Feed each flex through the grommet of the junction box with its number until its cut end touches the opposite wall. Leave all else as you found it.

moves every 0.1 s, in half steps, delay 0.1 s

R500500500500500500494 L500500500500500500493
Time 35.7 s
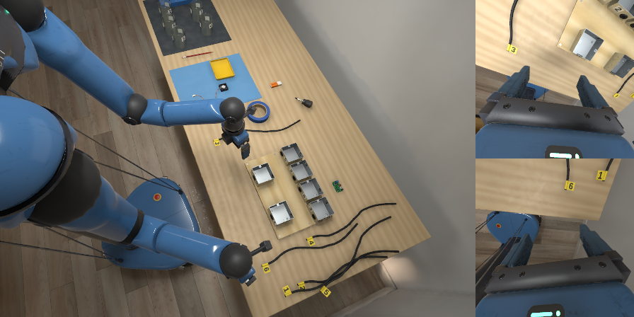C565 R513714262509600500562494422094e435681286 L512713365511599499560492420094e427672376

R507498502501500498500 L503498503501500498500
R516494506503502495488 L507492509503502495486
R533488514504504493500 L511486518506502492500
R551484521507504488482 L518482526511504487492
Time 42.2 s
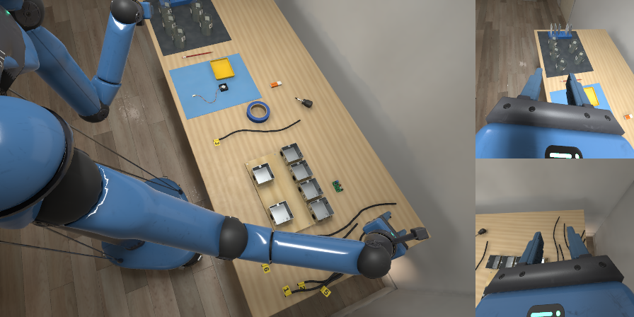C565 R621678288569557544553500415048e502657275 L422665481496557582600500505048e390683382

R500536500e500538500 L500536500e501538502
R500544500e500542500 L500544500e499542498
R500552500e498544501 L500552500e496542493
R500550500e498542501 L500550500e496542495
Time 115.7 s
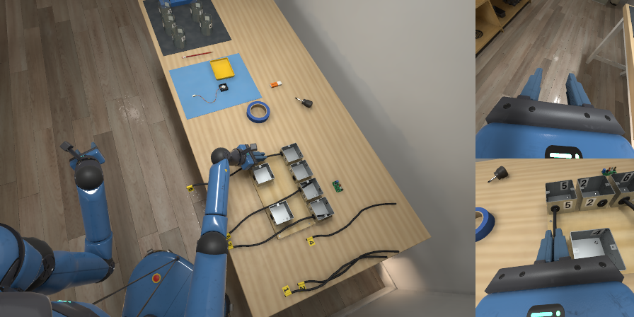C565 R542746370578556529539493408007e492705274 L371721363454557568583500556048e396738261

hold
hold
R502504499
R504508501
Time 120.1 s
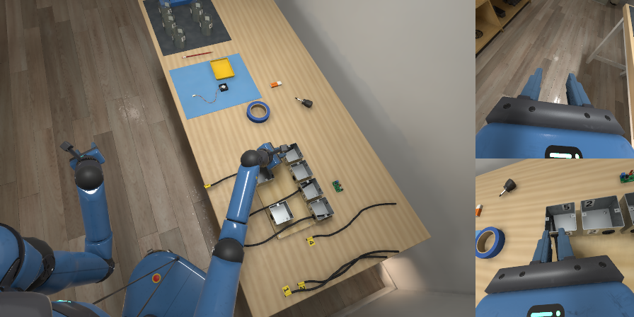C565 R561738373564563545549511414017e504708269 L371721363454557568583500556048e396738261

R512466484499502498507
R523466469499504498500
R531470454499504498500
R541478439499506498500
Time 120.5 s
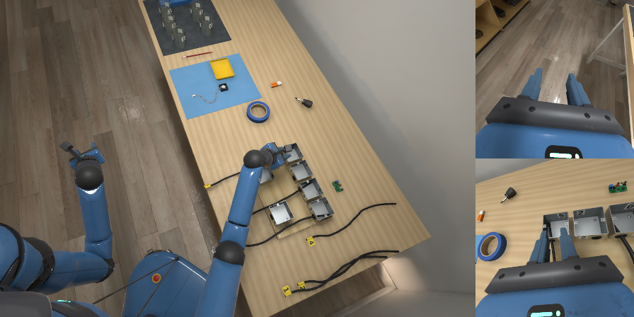C565 R565731366565562543548511413024e506712266 L371721363454557568583500556048e396738261

R549488428498508499505
R553496423497508497500
R555498421499508496500
R555498421499508498500
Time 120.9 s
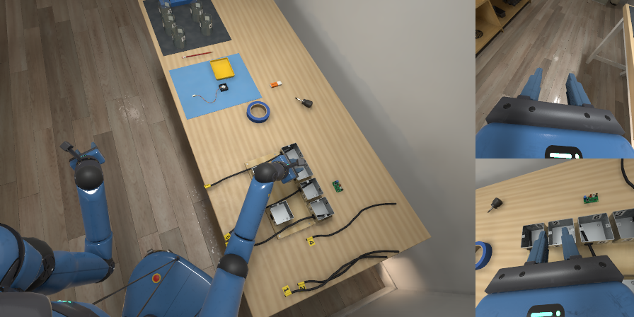C565 R577729349569562539543509410029e509719256 L371721363454557568583500556048e396738261

R555498421498508499505
R555498421497508497500
R555498421497508497500
R555498421497508497500
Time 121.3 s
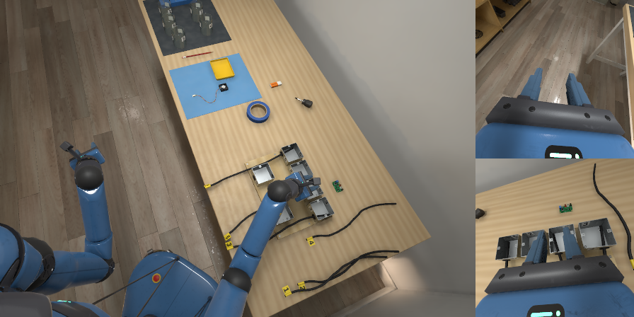C565 R589729332572561534538507408034e512724247 L371721363454557568583500556048e396738261

R555498421499508496505
R554498419499508496500
R554496419498508499500
R553496421498508499500
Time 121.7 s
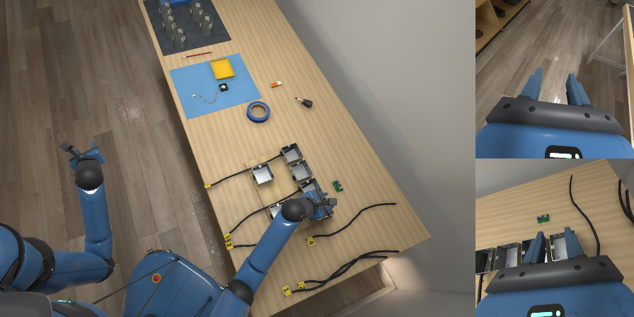C565 R601728314575560529533505406039e514727239 L371721363454557568583500556048e396738261

R553498421497508497505
R555498421499508496500
R554498419499510496503
R554498419497510497500
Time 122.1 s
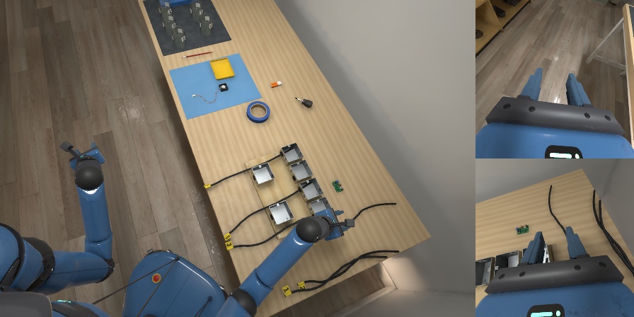C565 R613728296578559523527503404047e516729232 L371721363454557568583500556048e396738261

R555496421498508499500
R555498421498508499500
R554500425499508496500
R555506435499506496500
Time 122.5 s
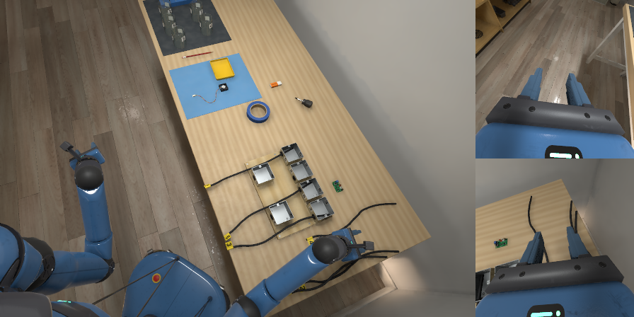C565 R625728279580558518521501402047e520729227 L371721363454557568583500556048e396738261

R555512450498506499500
R551514465
R542514478499502498500
R528512490
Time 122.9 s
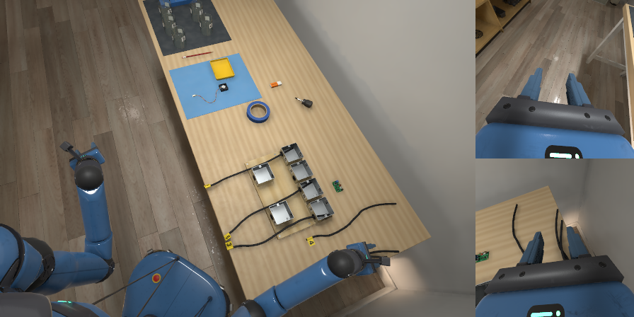C565 R636731270581557515518500402047e525728225 L371721363454557568583500556048e396738261

R516510500
R509504502
hold
hold
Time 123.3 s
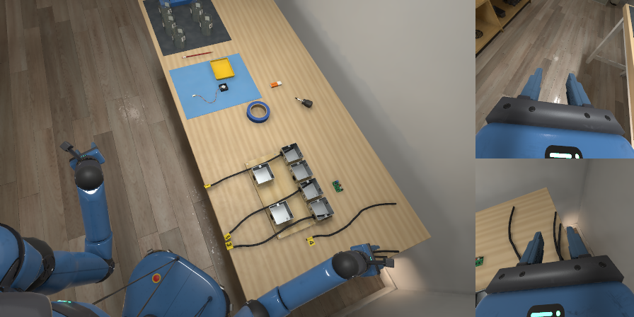C565 R639732270581557515518500402047e526727225 L371721363454557568583500556048e396738261

hold
R498508501500500500490
R498518501500500500478
R496532501
R494542502500500500475
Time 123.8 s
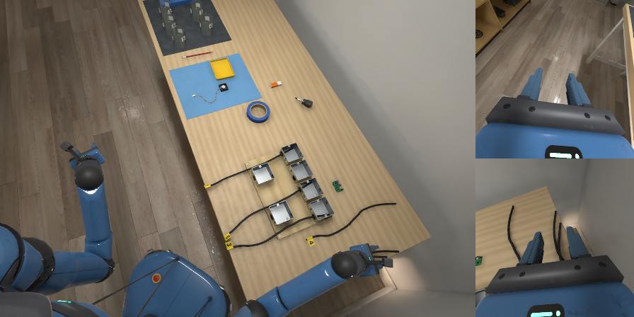C565 R638735270581557515518500402046e525728224 L371721363454557568583500556048e396738261

R494548500
R496548501
R496546501500498500500
R498542501
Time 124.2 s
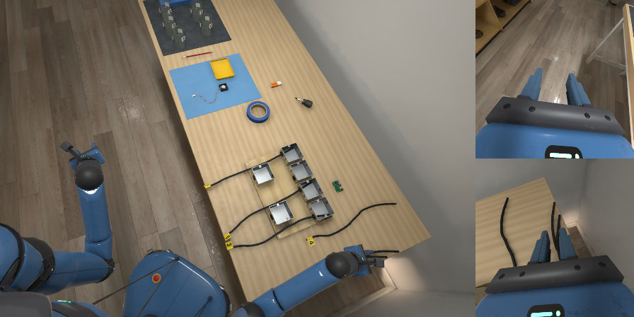C565 R637745270581557515518500402022e522730223 L371721363454557568583500556048e396738261

R500532500
R500518500
R498508499
hold
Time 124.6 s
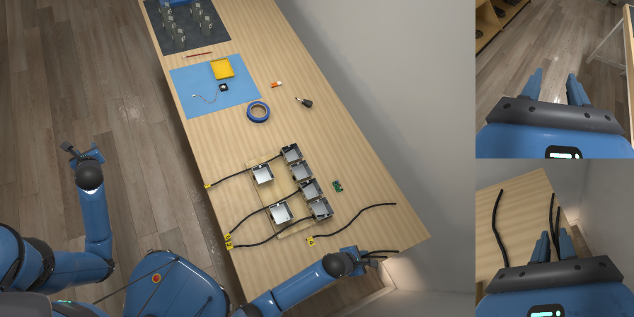C565 R637752270581557515519500402022e521730222 L371721363454557568583500556048e396738261

R500498500
hold
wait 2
R500506500
R500512500
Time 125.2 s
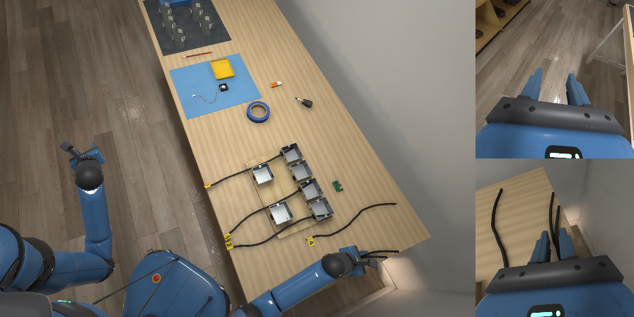C565 R637752270581557515519500402022e521730222 L371721363454557568583500556048e396738261

R500514500
R500514500
hold
hold
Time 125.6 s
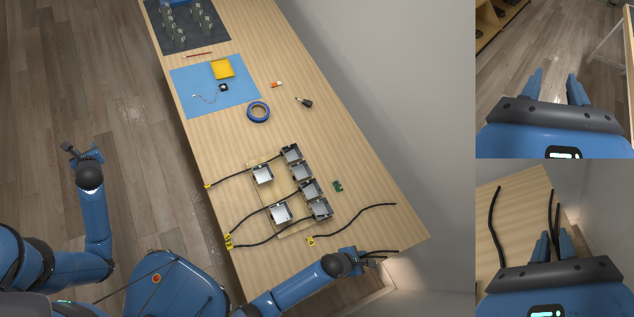C565 R637755270581557515519500402022e521730222 L371721363454557568583500556048e396738261

R500500500500500500478
hold
hold
hold
hold
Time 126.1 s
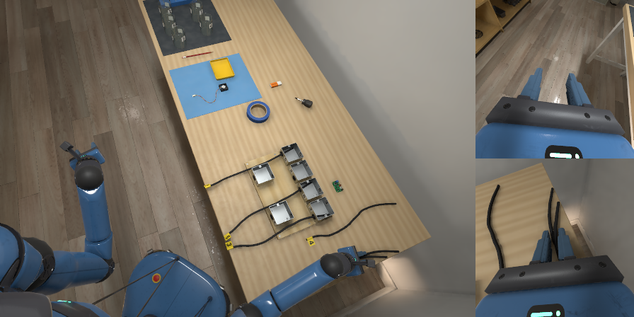C565 R637755270581557515519500402007e521730222 L371721363454557568583500556048e396738261

hold
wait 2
R500494500
R500488500
R498476501
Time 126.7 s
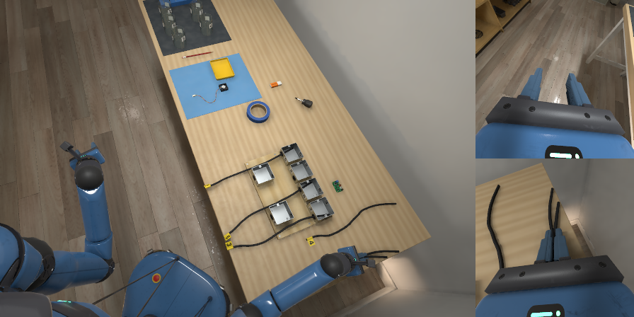C565 R637754270581557515519500402007e521730222 L371721363454557568583500556048e396738261

R498462499
R495448497
R491436496
R485426498501500498500
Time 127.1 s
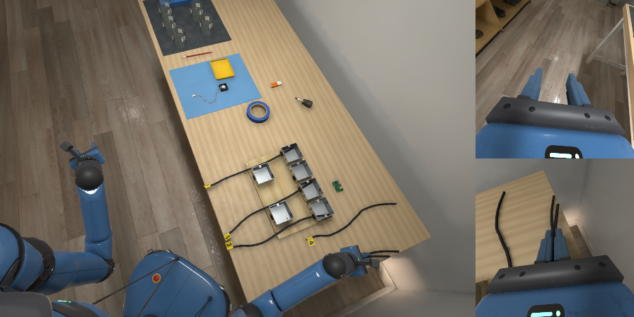C565 R636745270581557515519500402007e521730223 L371721363454557568583500556048e396738261

R479420498
R467418494501502498500
R458418491505504496500
R445422488507504496500
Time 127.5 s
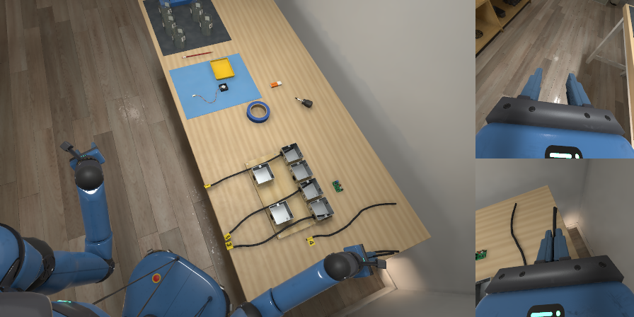C565 R630727269582555516518501402007e520730223 L371721363454557568583500556048e396738261

R437424488509504495500
R432424488511506493500
R430422486512508492500
R434420487512506492500
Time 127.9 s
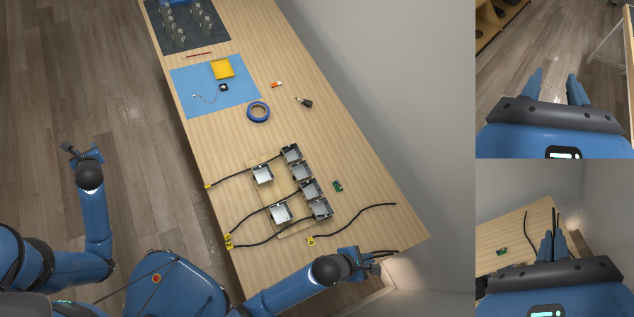C565 R616710267585550517515508401007e515732222 L371721363454557568583500556048e396738261

R440416487511506493500
R449412489509506495500
R458412491509504495500
R469422494507504496500
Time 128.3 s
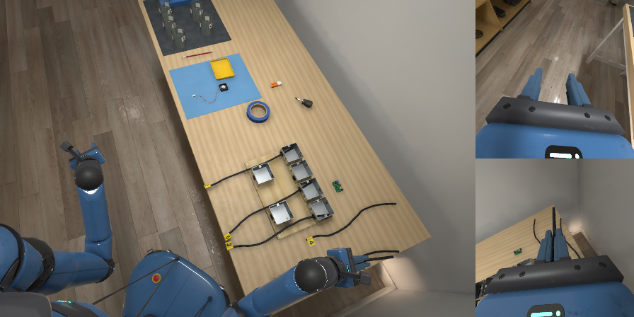C565 R603691264588544517511515402007e517731227 L371721363454557568583500556048e396738261

R478436496505504496500
R487454497
R491472498
R496486499502500499500
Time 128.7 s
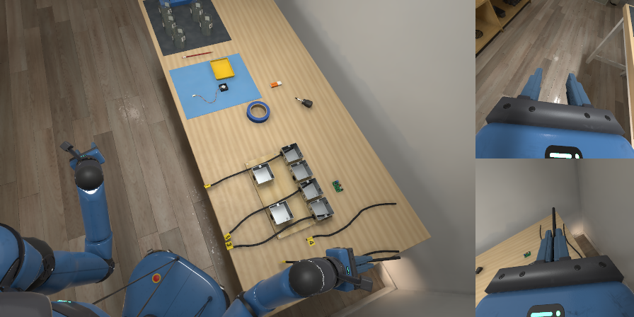C565 R599679263589542517510518402007e522727232 L371721363454557568583500556048e396738261

hold
hold
hold
hold
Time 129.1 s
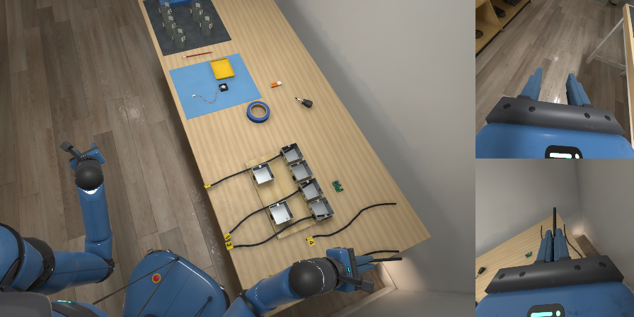C565 R599678263589541517510519402007e522727232 L371721363454557568583500556048e396738261

hold
hold
hold
hold
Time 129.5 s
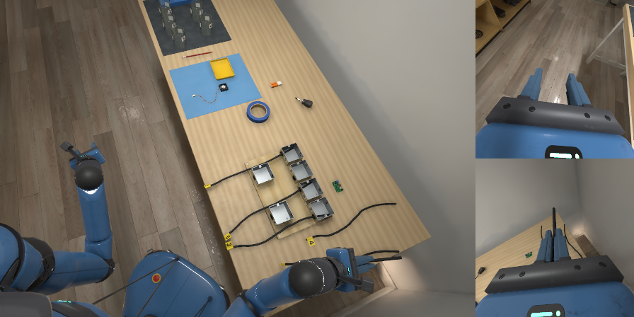C565 R599678263589541517510519402007e522727232 L371721363454557568583500556048e396738261

hold
hold
hold
hold
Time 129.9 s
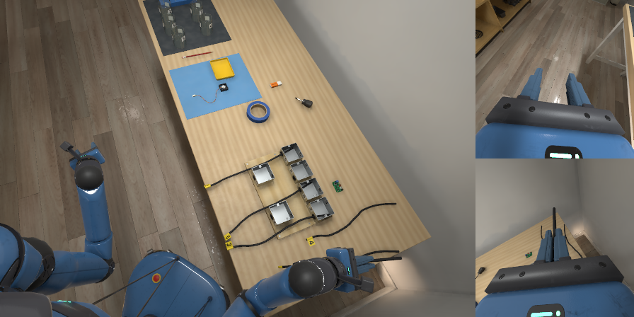C565 R599678263589541517510519402007e522727232 L371721363454557568583500556048e396738261

hold
hold
hold
hold
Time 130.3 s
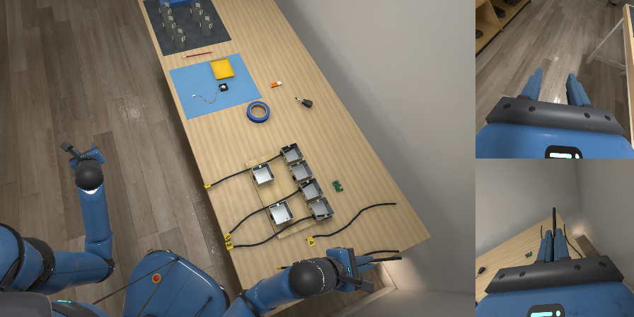C565 R599678263589541517510519402007e522727232 L371721363454557568583500556048e396738261

hold
hold
R493500506
R486500516498498499500
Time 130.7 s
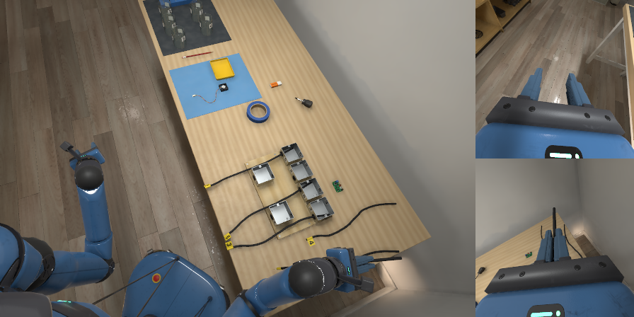C565 R598678264589541517510519402007e522727233 L371721363454557568583500556048e396738261

R473500528496496499500
R459500540496494499500
R444500553496492499500
R430500563493488498500
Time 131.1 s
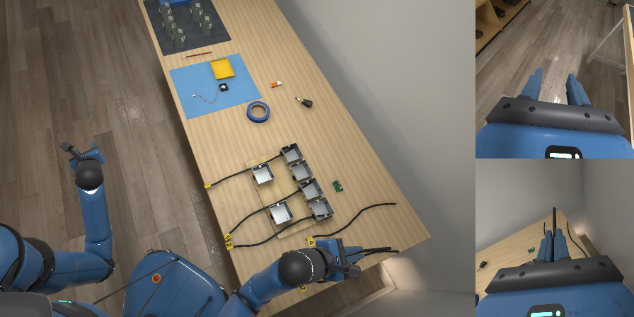C565 R590678273589541520515515402007e516727237 L371721363454557568583500556048e396738261

R415500569493486498500
R405500570493486498500
R400500565493486496500
R396500560493486496500
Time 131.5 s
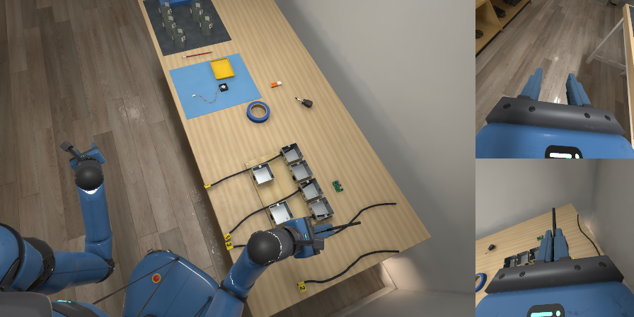C565 R569678288588540527525509404007e505728242 L371721363454557568583500556048e396738261

R392500553493486496500
R389504543493486496500
R395512533495488497500
R404522522496488499500
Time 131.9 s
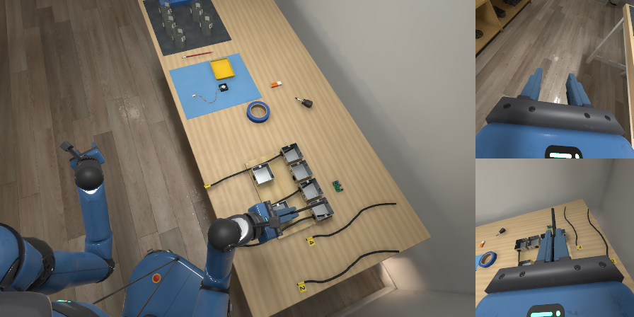C565 R545679298586538534535503406007e492729244 L371721363454557568583500556048e396738261

R416538513494490502500
R429556505495494504500
R443574497494496508500
R456588491494496510500
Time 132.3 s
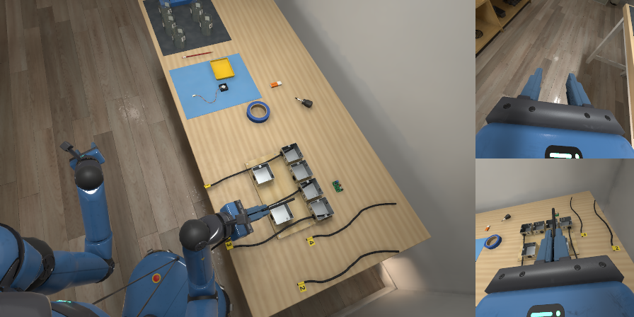C565 R529691299583542537540501408007e485733234 L371721363454557568583500556048e396738261

R466598489495498512500
R470602490495500512500
R475602490496500509500
R479600491496500509500
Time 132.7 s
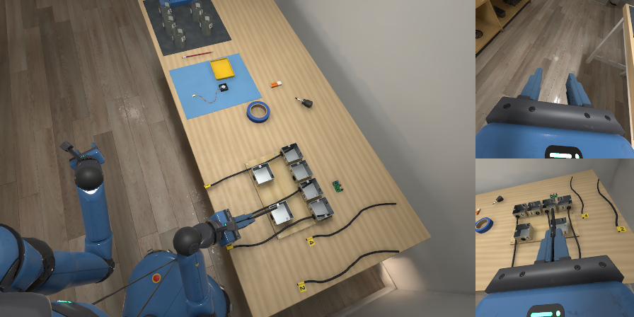C565 R522714297580549536541501409007e486737217 L371721363454557568583500556048e396738261

R486592494
R491586496497500505500
R495576497
R498564499
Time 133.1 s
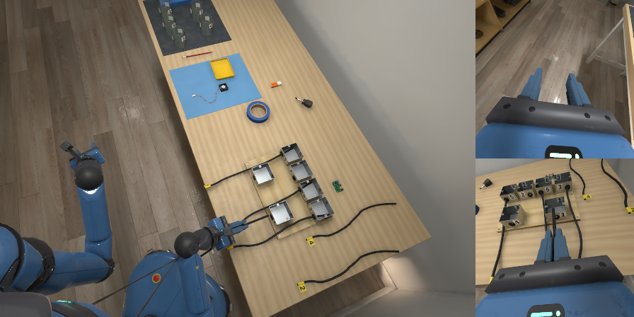C565 R519733296578552534540500408007e488738206 L371721363454557568583500556048e396738261

R500552500
R502542501
R502530501
R502520499
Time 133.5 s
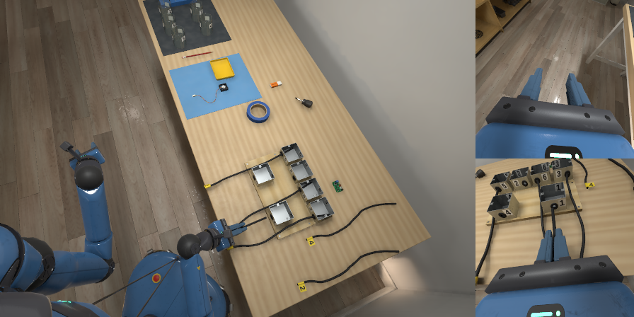C565 R520742296578552535540501409007e488738202 L371721363454557568583500556048e396738261

R502514499
R502508499
hold
R500500500
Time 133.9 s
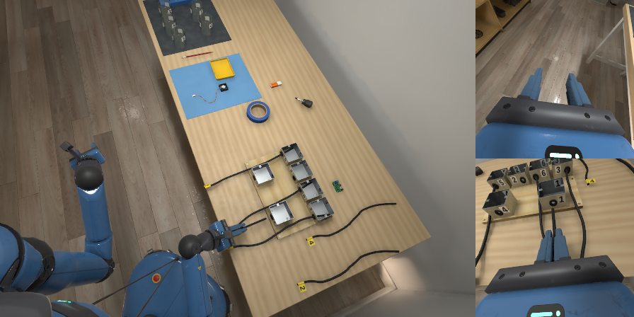C565 R520745296578552535540500409007e489738201 L371721363454557568583500556048e396738261

hold
hold
hold
hold
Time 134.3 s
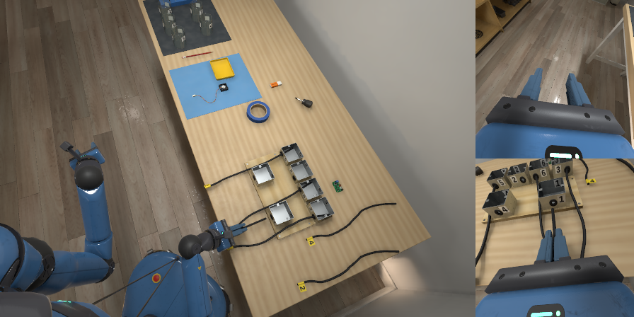C565 R520745296578552535540500409007e489738201 L371721363454557568583500556048e396738261

hold
hold
hold
R507500502501502498500
R511500503
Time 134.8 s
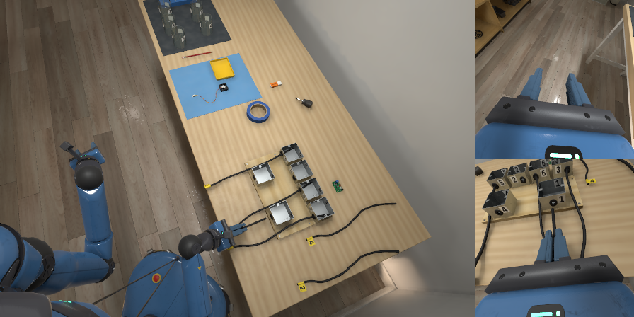C565 R520745296578552535540500408007e489738201 L371721363454557568583500556048e396738261

R514500505501502496500
R513500503
R509498502499502498500
hold
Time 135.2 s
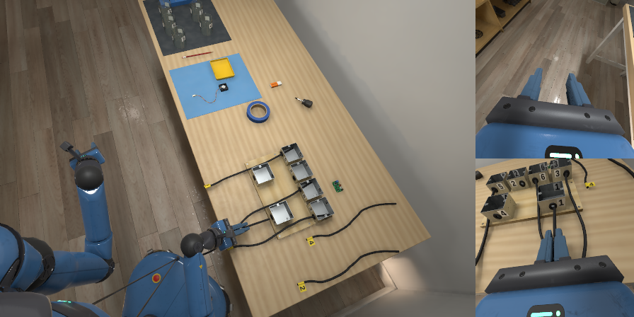C565 R523745297580550534539500408007e488738202 L371721363454557568583500556048e396738261

R500500500
hold
hold
hold
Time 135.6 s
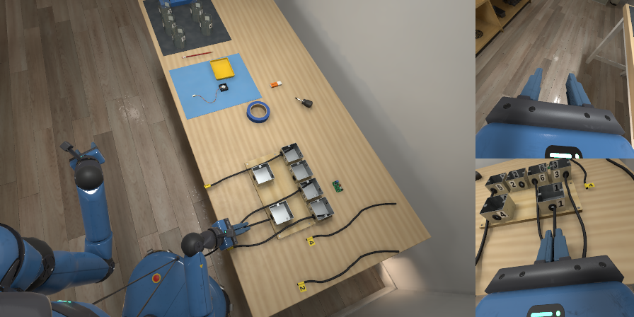C565 R523745297580550533538500408007e488738202 L371721363454557568583500556048e396738261

hold
hold
hold
R499500502502496501500
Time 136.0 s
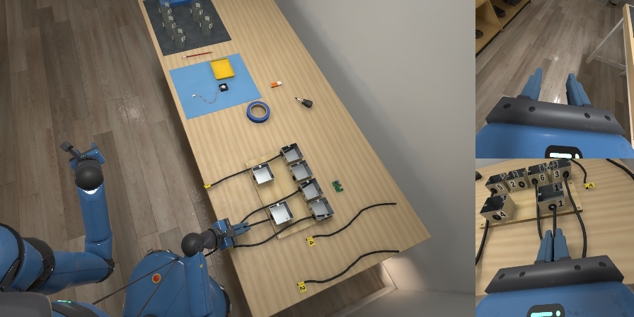C565 R523745297580550533538500408007e488738202 L371721363454557568583500556048e396738261

R497500503502492501500
R497498503
hold
hold
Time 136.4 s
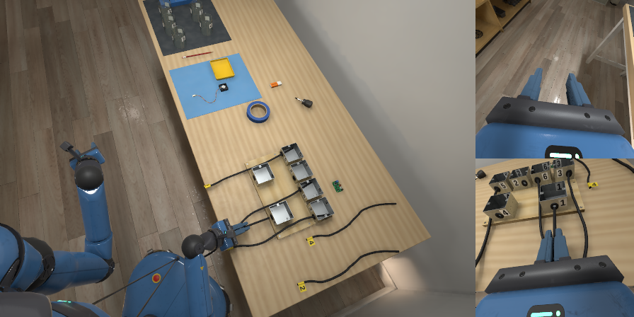C565 R523745297578550537542501409007e489738200 L371721363454557568583500556048e396738261

hold
hold
hold
hold
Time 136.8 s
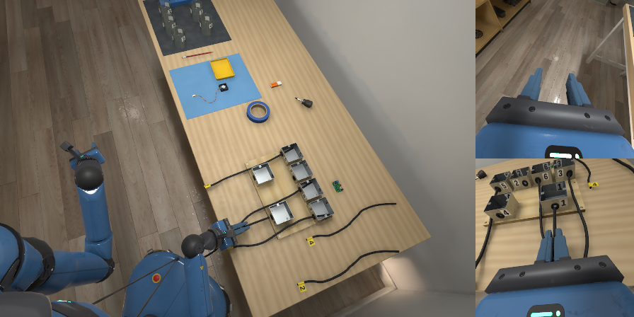C565 R523745297579550537542501409007e489738200 L371721363454557568583500556048e396738261

R504502501
R507502502499500502500
R507502502
R507500504
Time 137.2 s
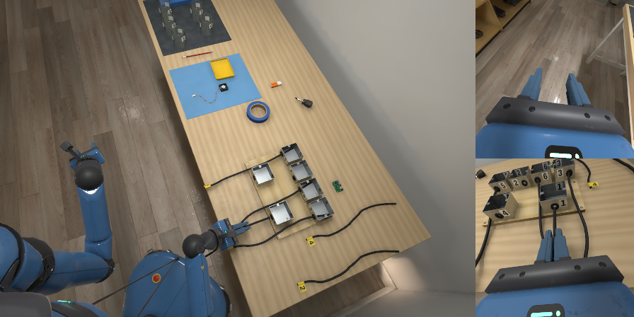C565 R524745298578551536542501409007e488738201 L371721363454557568583500556048e396738261

R509500504
R509500504
hold
R502500499
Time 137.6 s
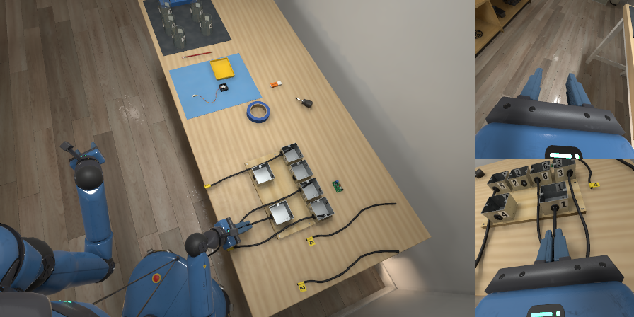C565 R525745299578551536542501409007e488738201 L371721363454557568583500556048e396738261

hold
hold
hold
hold
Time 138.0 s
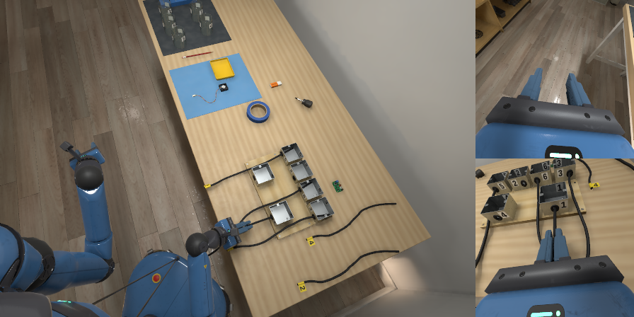C565 R526745298578551536542501409007e488738201 L371721363454557568583500556048e396738261

hold
R502504499
R504508501
R506514500501498498500
R509516502
